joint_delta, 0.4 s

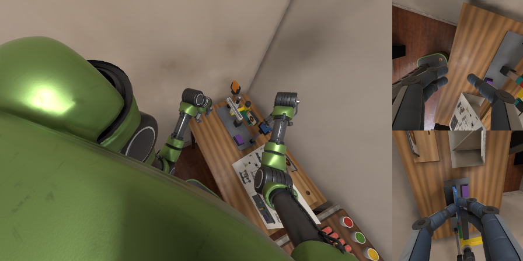R joints -18 29 77 -24 -85 -134, 643 -70 305, -13 6 -99, -85 50 14, 0, tips 0 -8 144, 12 6 146, -12 7 146. L joints 12 -5 120 19 -81 152, 466 264 295, -3 0 -100, 94 -33 -3, 35, tips 0 27 145, 12 -26 146, -12 -26 147. Torso joints 825. Base. Camera 85 37 1029, 35 25 -90, 58 -81 0

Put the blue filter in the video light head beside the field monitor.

R499496496499508505500t500517492i500479488m500479488 L500500499500500500501t500500500i500500500m500500500 B500500500
